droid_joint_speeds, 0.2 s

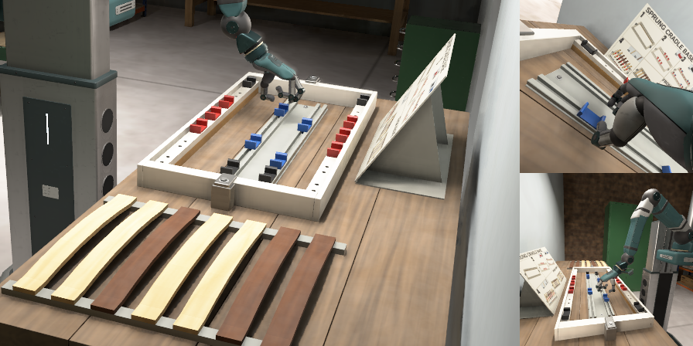R joints 86 51 117 -30 5, 113 -524 45, 6 -7 -100, 0 -100 7, 22, tips 17 22 106, 17 73 107, 7 44 74. Torso joints 716. Base. Camera -1678 -947 649, 89 23 -40, 28 -96 7

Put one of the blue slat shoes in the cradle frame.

[0.00, 0.00, 0.00, 0.00, 0.00, 0.77, 0.000, 0.000, 0.000, 0.000, 0.000, 0.000, 0.000, 0.000, 0.000, 0.000, -0.084, 0.000, 0.00]
